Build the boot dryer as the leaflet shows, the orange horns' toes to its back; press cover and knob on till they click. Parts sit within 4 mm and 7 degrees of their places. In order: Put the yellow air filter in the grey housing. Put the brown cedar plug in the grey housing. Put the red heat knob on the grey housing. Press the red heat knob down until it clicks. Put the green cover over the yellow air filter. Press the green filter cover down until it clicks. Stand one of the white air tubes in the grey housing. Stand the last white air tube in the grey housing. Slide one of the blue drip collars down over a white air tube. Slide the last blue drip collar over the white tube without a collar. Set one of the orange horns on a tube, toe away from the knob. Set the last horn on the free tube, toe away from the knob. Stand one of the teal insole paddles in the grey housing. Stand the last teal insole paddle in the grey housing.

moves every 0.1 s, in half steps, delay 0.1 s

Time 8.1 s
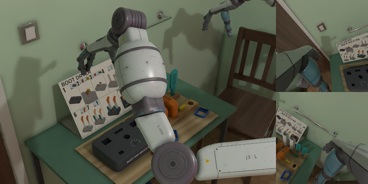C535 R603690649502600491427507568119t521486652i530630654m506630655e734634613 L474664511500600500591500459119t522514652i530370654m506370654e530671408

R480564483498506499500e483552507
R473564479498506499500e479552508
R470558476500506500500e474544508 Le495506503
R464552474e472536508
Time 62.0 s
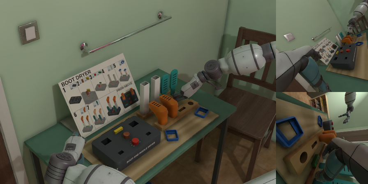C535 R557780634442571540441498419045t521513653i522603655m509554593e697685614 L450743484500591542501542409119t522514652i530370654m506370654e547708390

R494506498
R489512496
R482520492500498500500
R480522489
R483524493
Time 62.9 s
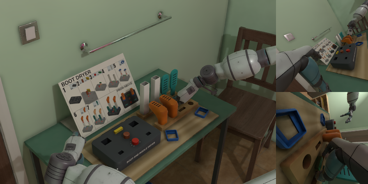C535 R552788632442571540442498419045t522513653i522603655m509554593e691692611 L450743484500591542501542409119t522514652i530370654m506370654e547708390

hold
hold
hold
R499502502t499503500i499497500
R497504501t500505500i500495500
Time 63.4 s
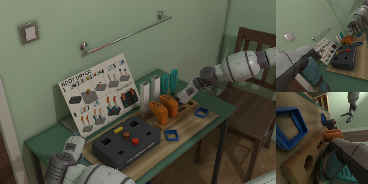C535 R552789632442571540441498419045t522513653i522602655m509554593e691693611 L450743484500591542501542409119t522514652i530370654m506370654e547708390

R497504501t499505500i500495500
Rt499504500i500495500
Rt499504500i500495500
Ri500495500
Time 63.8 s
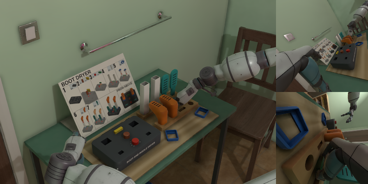C535 R552789632442571540441498419038t522517654i521596655m509554593e691694610 L451743484500591542501542409119t522514652i530370654m506370654e547708390

Rt499504500i500495500
Rt500505500i501495500
Rt499503500i500498500
Rt500507499i501494499m500500497
Rt500512498i501490498m500499496
R497498501t500513498i501489498m500499496
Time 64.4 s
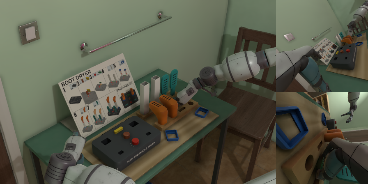C535 R552789632442571540441498419035t522518654i522592655m509554592e690693610 L451743484500591542501542409119t522514652i530370654m506370654e547708390

R498486499t500514498i501488498m500500496
R501474503m500500496
R511464510m500500496
R521460513m500500496
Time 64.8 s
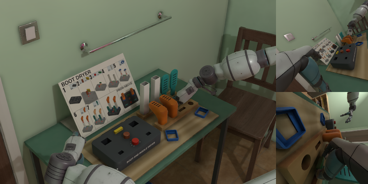C535 R551786632442571540441498419033t522519653i522591654m509554587e691692611 L450743484500591542501542409119t522514652i530370654m506370654e547708390

R521452513
R512440508m500500496e520456515
R500422500e515444519
R490408492e510436520
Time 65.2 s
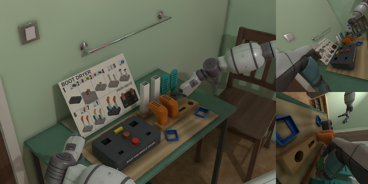C535 R555776635442571540441498419033t522519653i522591654m509554582e697684614 L451743484500591542501542409119t522514652i530370654m506370654e547708390

R480408479m500501498e503436518
R467408466500502500500e491440516
R451428449e470450514
R439454436498502499500e453466508
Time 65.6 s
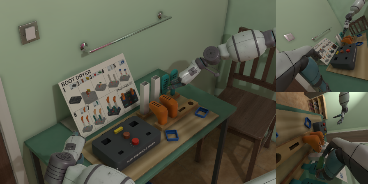C535 R551756631442570541441498419033t522519653i522591654m509555579e697670618 L450742484499591542501542409119t522514652i530370654m506370654e547708390

R430474429498504499500e440480504
R430490429500504500500e430480501
R436508431500502500500e427486499
R442508439499502502500e441510494
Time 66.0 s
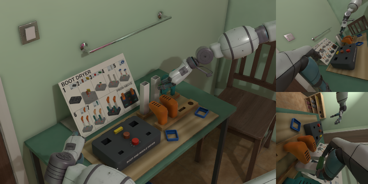C535 R537750616443571542439498421033t522519653i522591654m509555579e684664619 L450743484500591542501542409119t522514652i530370654m506370654e547708390

R446512440500504500500e454540487
R439514434500504500500
R433518428500504500500
R428518424499504502500e443580467
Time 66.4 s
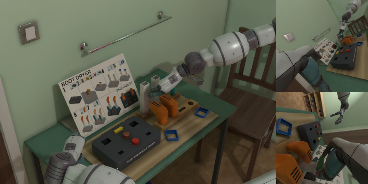C535 R524752602444571543437498422033t522519653i522591654m509555579e672670617 L451743484500591542501542409119t522514652i530370654m506370654e547708390

R428516424499506502500e441576462
R430516425e435566460
R428514424502504501500e432558457
R430518423502504501500
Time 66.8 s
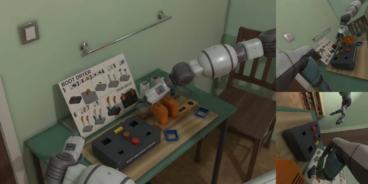C535 R508756586445571544435497424033t522519653i522591654m509555579e658685609 L450743484500591542501542409119t522514652i530370654m506370654e547708390

R428514424499504502500
R428516424500504500500
R433520428502504501500
R444526440
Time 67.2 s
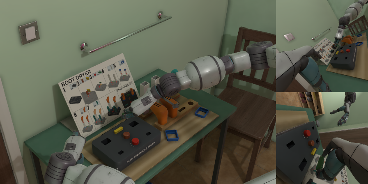C535 R493760569447571546433497426033t522519653i522591654m509555579e642696598 L450743484499591542501542409119t522514652i530370654m506370654e547708390

R462532456500502500500
R481532479
R496528494
hold
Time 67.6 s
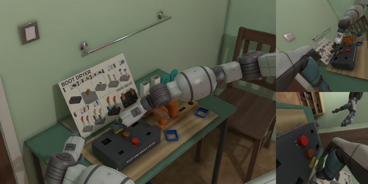C535 R483766560448571547431498427033t522519653i522591654m509555579e633702589 L450743484500591542501542409119t522514652i530370654m506370654e547708390

Rt501512499m500501500
hold
R500502500
hold
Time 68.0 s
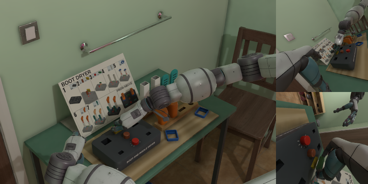C535 R484767560447571547432498427034t522519653i522591654m509556579e633703588 L450743484500591542501542409119t522514652i530370654m506370654e547708390

hold
hold
R501508498501502503500
R499518496
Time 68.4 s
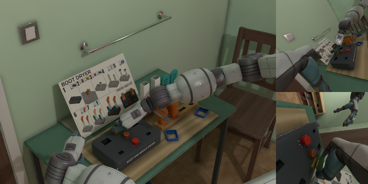C535 R483768560447571547431497427034t522519653i522591654m509556579e633703588 L450743484500591542501542409119t522514652i530370654m506370654e547708390

R501522496
R498514499
R500518500
R501520498
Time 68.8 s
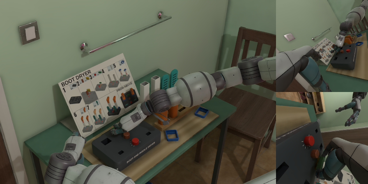C535 R483772559447570548431497428034t522519653i522591654m509556579e633706586 L450743484500591542501542409119t522514652i530370654m506370654e547708390

hold
R499504502
Rt502513498
hold
